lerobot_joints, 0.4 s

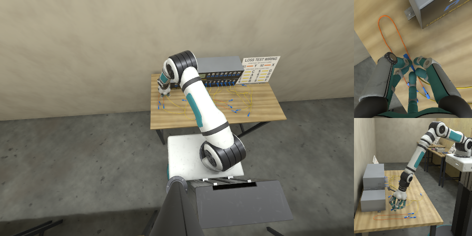R joints -23 64 84 -18 16 -147, 673 244 53, 30 4 -95, -94 -12 -31, 13, tips 0 -17 141, 15 -5 149, 8 10 133, -8 10 133, -17 -6 150. Torso joints 867. Base. Camera 4 184 950, 41 -3 -91, -8 -100 0
{"j1.pos": -23.5, "j2.pos": 63.8, "j3.pos": 83.9, "j4.pos": -18.3, "j5.pos": 15.8, "j6.pos": -146.6, "grip.pos": 8, "thumb_x.pos": 0.0, "thumb_y.pos": -16.7, "thumb_z.pos": 141.1, "index_x.pos": 15.4, "index_y.pos": -4.9, "index_z.pos": 149.4, "middle_x.pos": 8.4, "middle_y.pos": 9.8, "middle_z.pos": 132.5, "ring_x.pos": -8.4, "ring_y.pos": 10.2, "ring_z.pos": 132.5, "little_x.pos": -17.2, "little_y.pos": -5.6, "little_z.pos": 149.5, "t1.pos": 866.6, "forward.pos": 0.0, "left.pos": 0.0, "turn_left.pos": 0.0}

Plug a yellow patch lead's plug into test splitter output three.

{"j1.pos": -23.5, "j2.pos": 63.8, "j3.pos": 83.9, "j4.pos": -18.3, "j5.pos": 15.8, "j6.pos": -146.6, "grip.pos": 12, "thumb_x.pos": 0.0, "thumb_y.pos": -26.1, "thumb_z.pos": 147.6, "index_x.pos": 7.4, "index_y.pos": -2.9, "index_z.pos": 146.3, "middle_x.pos": 7.4, "middle_y.pos": 9.5, "middle_z.pos": 131.8, "ring_x.pos": -7.3, "ring_y.pos": 10.4, "ring_z.pos": 131.6, "little_x.pos": -8.2, "little_y.pos": -2.6, "little_z.pos": 146.5, "t1.pos": 866.6, "forward.pos": -0.1, "left.pos": 0.1, "turn_left.pos": 0.0}
